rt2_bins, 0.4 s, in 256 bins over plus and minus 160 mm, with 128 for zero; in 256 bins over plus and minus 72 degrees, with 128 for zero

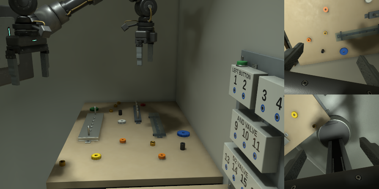R 317 -32 355, 0 0 -100, 0 -100 0, 110. L 521 385 357, 0 0 -100, 0 100 0, 110. Base. Camera 896 -642 517, -34 90 -27, 94 35 0

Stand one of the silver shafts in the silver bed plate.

0 128 128 128 128 128 128 0 128 128 128 128 128 128 0 132 128 149
